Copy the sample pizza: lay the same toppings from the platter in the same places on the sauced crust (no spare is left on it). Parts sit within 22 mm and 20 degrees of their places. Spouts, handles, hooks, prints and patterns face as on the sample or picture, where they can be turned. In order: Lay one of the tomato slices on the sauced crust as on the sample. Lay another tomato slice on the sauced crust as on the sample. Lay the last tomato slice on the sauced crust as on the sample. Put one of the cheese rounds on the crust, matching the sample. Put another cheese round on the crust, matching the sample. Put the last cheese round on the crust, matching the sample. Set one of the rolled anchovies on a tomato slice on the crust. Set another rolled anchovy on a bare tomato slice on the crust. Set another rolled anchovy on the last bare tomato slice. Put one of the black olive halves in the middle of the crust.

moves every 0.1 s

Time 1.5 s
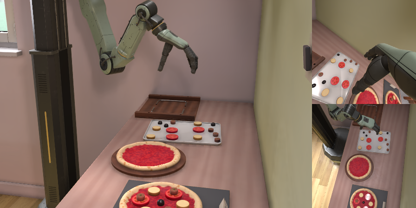C517 R519580620500600500599500484115t519487648i527625649m505626650r484626645e447583664

hold
Rm500498500
Ri497500500m500477498r500488501
Ri495500500m501448482r500451492
Ri493500499m502436455r502430465
Rm502453450r503440438
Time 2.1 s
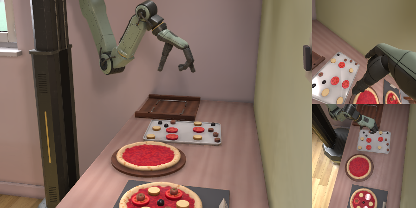C517 R519580620500600500599500484087t519487648i521622649m506563619r484563624e447583664

Rm502480464r504472445
hold
Rm500498492r500500491
Ri500501500m500499494r500500497
R501503501498499500500t500503501i500497500m500500496
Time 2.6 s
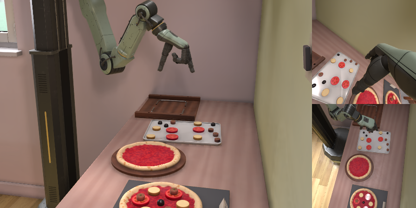C517 R519580620500600500599500484080t520487647i520621650m508552591r487548580e447583664

R503508503496497499500t500507501i500494500
R507516506493495499500t500510501i500491500
R511524508489493499500t500511500i500490500
R514531510486490498500t500510500i500490500
R515536511485489498500t500510500i500489500
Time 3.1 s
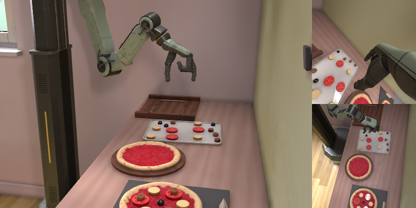C517 R525593623504598481600496498058t520502649i520606650m508553590r487548580e443588674

R516539511485490497500t500511500i500490500
R516540511485489497500t500511500i500495500
R516540512484489497500t500501500
R516540511484489497500t500508500i500490499m500500498r500500498
R516540511485489497500t499500500i500499500m500500499r499500500
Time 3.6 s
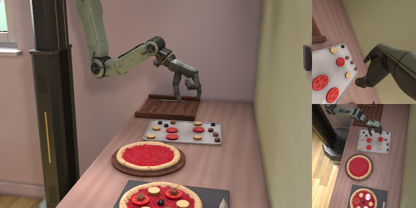C517 R535614628514588456598495520041t520513649i520594650m508553589r487548579e432593687

R516540511485489497500t500501500i500499500r500500501
R515538511484489497500t500500499i500504500m500500501r500500501
R513534510484489497500t500501500
R510527508487490497500
R507520506489492498500
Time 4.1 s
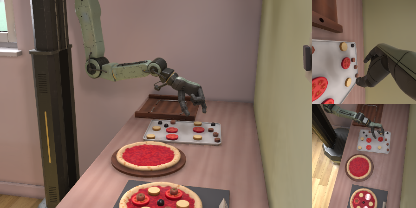C517 R542632632528573437592499540042t519514649i520597650m508553589r487548580e425594694

R505513503492495499500
R502507501496497499500
hold
R500500500
hold
hold
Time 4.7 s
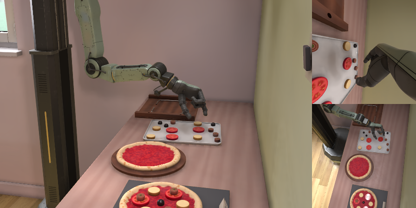C517 R543634633531569435590500543042t519514649i520597650m508553589r487548580e424594695

R502509502
R504517504
R504519505
R503519504
R502519503
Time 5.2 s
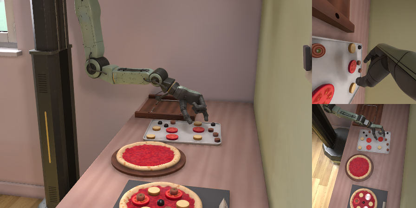C517 R545642634531569435590500543042t519514649i520597650m508553589r487548580e425594694

R501518502
R501515501
R500512501
R500510500
R500508500
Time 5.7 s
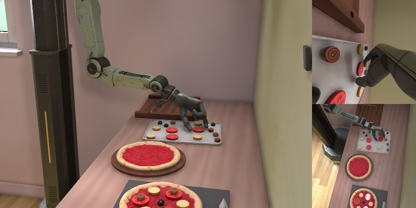C517 R545650635531569435590500543042t519514649i520597650m508553589r487548580e426594694

hold
hold
R500503500
R500504500i500501501
Rt502501500
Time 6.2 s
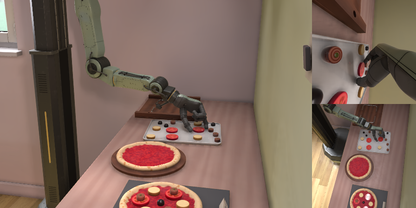C517 R546651635532569434590500543042t518514649i519597650m508553589r487548580e426594694

hold
Rt503501500
hold
Rt504501500i501502500
R500502499
R501501499
Rt504501500
R501501500
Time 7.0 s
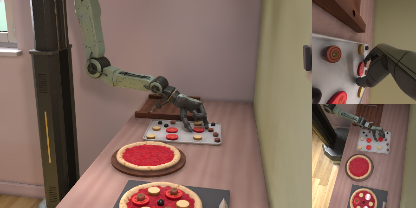C517 R546651635531569434590500543043t519514649i520598650m508553589r487548580e426594694

hold
Rt503502500
Rt502503500i500499499
Rt500506500i500496500
Ri500495500
Ri500495500
Rt501504500i500495500
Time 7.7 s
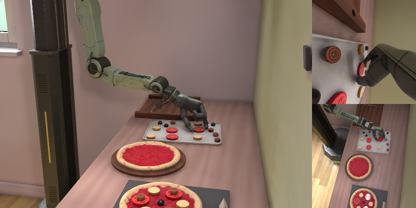C517 R546651635531569434590500543036t519519649i519594650m508553589r487548580e426594694

Rt501504500i500495500
Ri500495500
Rt501504500i500495500
Rt501499500i500499500
Rt501502500i500498500m500500499r500500499
Rm500500497r500500497
Rt501503500i501497500
Rm500500497r500500497
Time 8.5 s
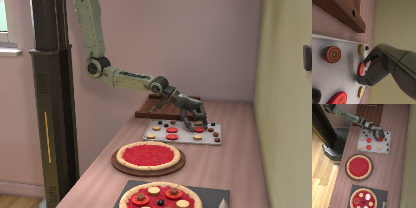C517 R546651635531569435590500543031t518521649i519591650m508553586r487549576e426594694

hold
hold
R500496500
R499490499i500496500
R499482497
R497478493500499500500
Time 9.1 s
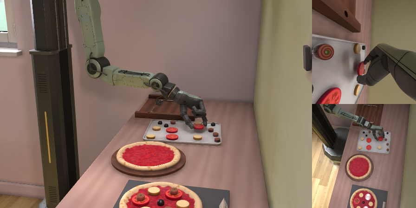C517 R545647634531569435590500543031t519521649i519589650m508553585r487548576e425594694

R491477482500498500500t500504499m500500499
R484478470500498500500
R479482460500498500500
R476488455500498500500t500503500i501496499
R474493453500498500500
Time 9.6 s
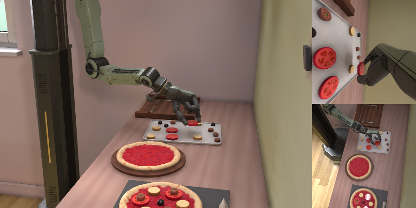C517 R536636617534569436588500547029t519523648i519589650m508553584r487548576e425594691

R474496453500498501500
R475498453500498501500
R475499453500498500500
R474500453500498500500
R474501453499498501500
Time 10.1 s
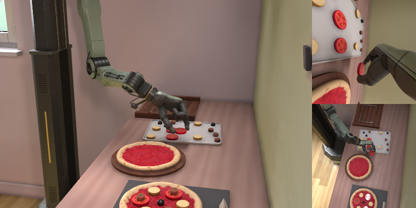C517 R522635591538569438586499552029t519523649i520588650m508553584r487548576e429592679

R474501453499498501500
R475502453500498501500
R475503453500498501500
R475504455500498500500
R476506458500498500500
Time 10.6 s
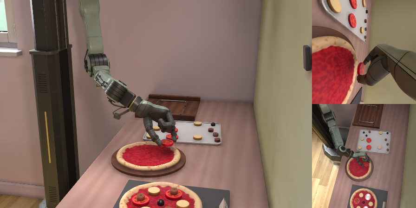C517 R508637565541569440583500556028t519523649i520588650m508553584r487548576e431585659

R479508462500498501500
R484507472
R489506482500499501500
R495504491
R498502496
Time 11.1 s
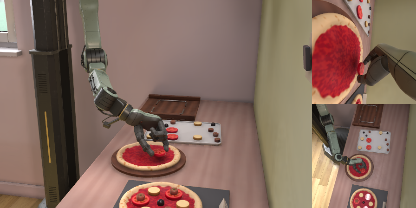C517 R501640551542569441581500558028t519523649i520587650m508553584r487548576e431577644

hold
hold
hold
R500505500
R500509500
R499511500
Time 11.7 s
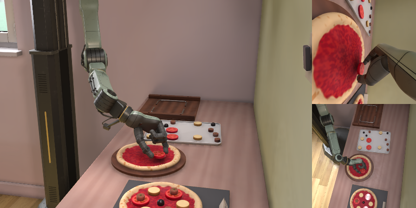C517 R500642550542569441581500558027t519523648i520587650m508553584r487548576e431576643

R499510499
R500507499
R500505500
R500503501
hold
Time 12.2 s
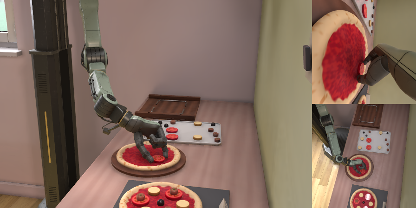C517 R500646550542569441581500558027t519524648i520587650m508553584r487548576e431575641

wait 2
Rt500501500i500499500
R500500501t500499500i500501500
hold
R500499500t500499500i500501500
R500498499t500499500i500501500
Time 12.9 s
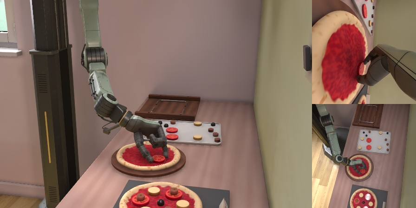C517 R500646550542569441581500558029t519522649i520589650m508553584r487548576e431575642

R500497499t500498500i500502500
R500496500t500495500i500505500
R500494501t500493500i500508500m500500503r500500502
R501490504m500500504r500500503
R502485508m500500504r500500503
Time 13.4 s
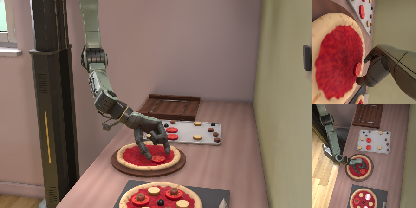C517 R500642551542569441581500558040t519516649i520597650m508552587r487548578e431577643

R504484519r500500502
R506486532
R508489542m500500501r500500501
R510491550501500500500
R511494553
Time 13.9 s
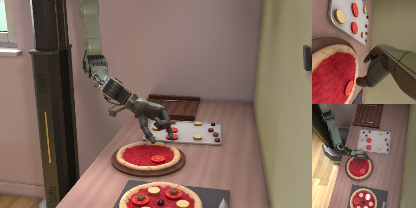C517 R504635572541570441581500558041t519515649i520597650m508552589r487548580e428587663

R511497553
R510499553
R510500553
R510502553
R510504553
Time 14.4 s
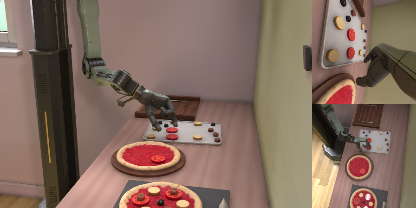C517 R510635602541570441582501558041t519515649i520597650m508552589r487548580e422594687

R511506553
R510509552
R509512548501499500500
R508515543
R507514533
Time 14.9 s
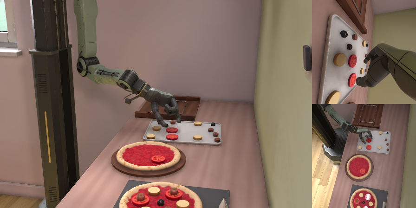C517 R515642628541570442581501558041t519515649i520597650m508552589r487548580e412595704

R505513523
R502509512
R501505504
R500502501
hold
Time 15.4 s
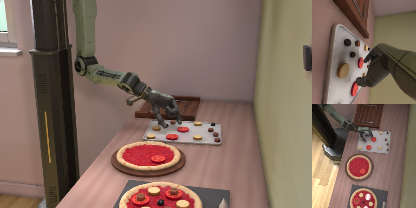C517 R516645633541570442581500558041t519515649i520597650m508552589r487548580e409594706

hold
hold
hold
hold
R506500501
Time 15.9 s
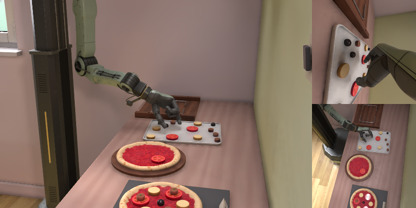C517 R516645633541570442581500558041t519515649i520597650m508552589r487548580e409594706

R512500502
R520500504
R527500505
R524499504
R517499503500500499500
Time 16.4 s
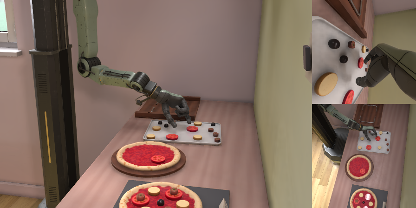C517 R527645635541570442581500558041t519515649i520597650m508552589r487548580e413595701

R509500502
R503500501
R501500500
hold
hold
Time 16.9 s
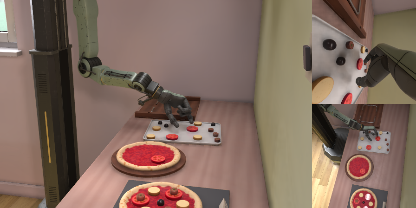C517 R529645635542570442581500558041t519515649i520597650m508552589r487548580e415595700

hold
R508499502499502500500
R517499503499504500500
R521500504500505500500
R521501504500505500500
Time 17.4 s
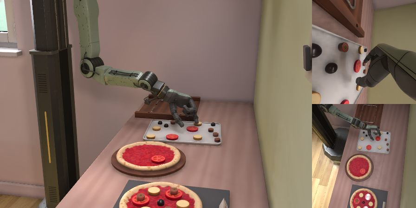C517 R536645637538570439585500553041t519515649i520597650m508552589r487548580e417595698

R515500503500503500500
R507499502500502500500
hold
hold
hold
hold
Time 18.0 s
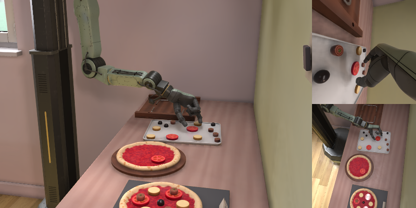C517 R539645637536570438586500551041t519515649i520597650m508552589r487548580e420595697

R499505500
R498510501
R499512501
R500510500
R500508500
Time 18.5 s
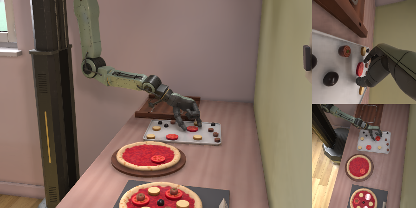C517 R539650637536570438586500551041t519515649i520597650m508552589r487548580e420595697

R500505500
hold
Ri500501500
hold
Rt501500500
R500501500t501502500i500498500
Rt501505500i500495500
hold
Rt501505500i500495500
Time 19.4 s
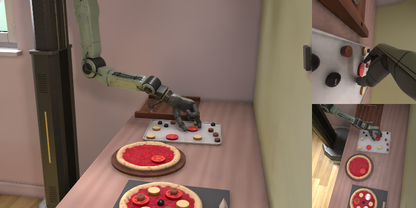C517 R539651637536569438586500551037t518517648i519594650m508552589r487548580e420595697

Rt501504500i500495500
Rt501504500i500495500
R500501500t501504500i500495500
Rt501504500i501495500
Rt501500500i501499500
Rt501501500i501498500m500500498r500500498
R500500500t501502500i501497500m500500497r500500497
R500496500m500500497
R500490499m500500498r500500498
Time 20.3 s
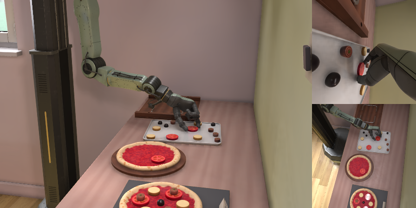C517 R539650638536570438586500551031t519521649i520590650m508552587r487548577e420595697

R499482497500502500500t500503500i500497500m500500498
R496478494500504499500
R490477486500506500500r500501499
R484479477500509500500
R479483468500510500500
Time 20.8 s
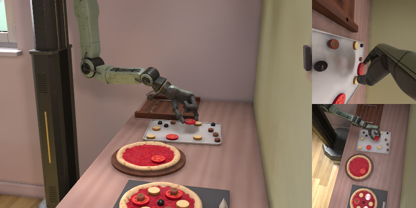C517 R534639631531570435591500543030t519522649i520589650m508552585r487549575e418595698

R476488463500510500500
R475492462499510500500
R474496461499510500500t500503499i500496499
R474498461500510501500
R474500461500510501500
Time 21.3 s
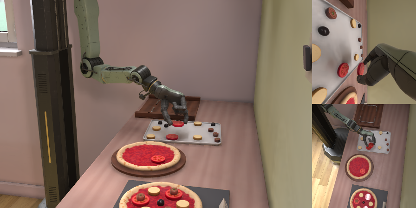C517 R521635612520570431596499527029t519522649i519588650m508552585r487549575e418595697

R474501461499510500500
R474502462499510500500
R475503462499510501500
R475505462499510501500
R477506464500511500500
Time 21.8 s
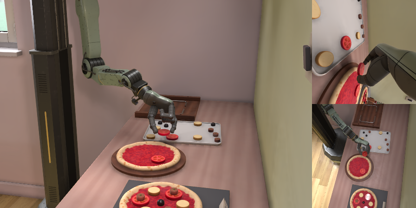C517 R505637588505569428600500507029t519522648i519588650m508552585r487549575e421594692

R480507469500510500500
R485508477499508501500
R490506484499507501500
R495504492
R498502498
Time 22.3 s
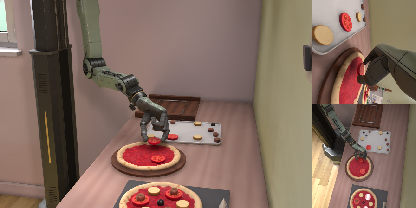C517 R497640576495569428600500493028t519523648i519587650m508552585r487549575e423594688

R499501500500501500500
hold
hold
R501505501
R501510501
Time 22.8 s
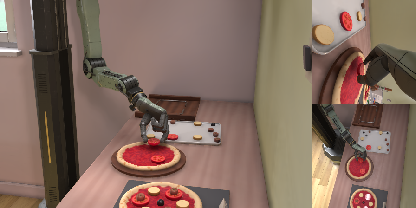C517 R497641576494569428600500492028t519523648i519587650m508552585r487549575e423594688

R500511501
R500510501
R500508501
R500505500
R500502500
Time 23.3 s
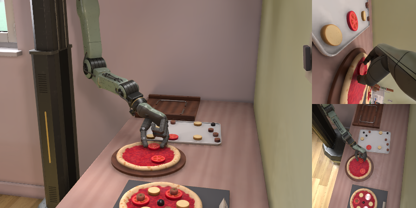C517 R497646577494569428600500492028t519523648i519587650m508552585r487549575e423594688

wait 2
R500500501t500501500i500499500
Rt500499500i500501500
hold
R501499500t500499500i500501500
R500498499t500499500i500501500
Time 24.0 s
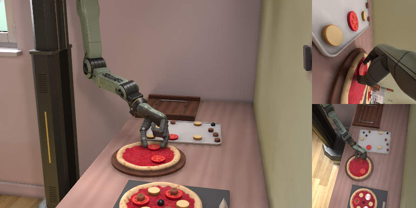C517 R497646577494569428600500492029t519522648i519588650m508552585r487549575e423594688

R500497499t500498500i500502500
R500496500t500495500i500505500
R500494501t500493500i500508500m500500502r500499502
R501490503500501500500t500495500m500500504r500499503
R504486506500503500500i500504500r500499503
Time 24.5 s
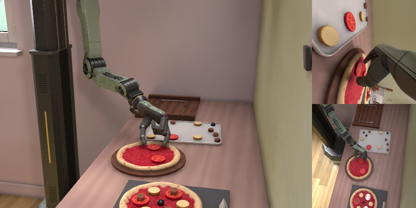C517 R497643577494569428600500492039t519516648i519596650m508552587r487549577e423594688

R509484515500504500500r500500502
R514485525500506500500m500500501r500500502
R519490534500507500500m500500501
R522495538500507500500
R523501540500506500500
